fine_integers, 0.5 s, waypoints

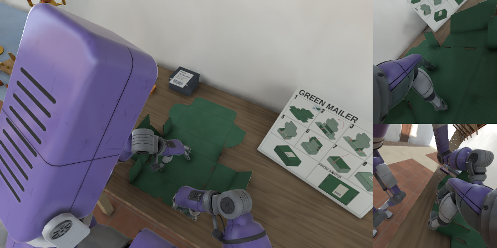R 316 -124 47, -9 17 -98, -1 99 17, 5, tips 16 19 106, 20 36 72, 6 44 74, -10 40 66. L 478 -10 15, 3 -1 -100, -85 53 -3, 96, tips 15 12 122, 24 -104 125, 6 -106 125, -10 -40 66. Base. Camera 88 -220 788, 58 26 -77, 48 -88 6
31600,-12401,4708,298,-30438,-2606,525,1626,1932,10634,2009,3555,7172,610,4358,7434,-998,4027,6647,47843,-972,1499,-15181,27291,-384,9600,1540,1163,12206,2383,-10381,12497,639,-10631,12517,-1015,-3983,6608,0,0,0

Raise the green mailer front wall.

34791,-12330,5418,376,-31123,-2612,516,1595,1878,10614,1999,3567,7232,614,4359,7459,-996,4020,6646,47594,-945,285,-15277,27461,-54,8637,1908,771,12300,2360,-10562,12427,734,-10108,12691,-1017,-3983,6598,1,15,4
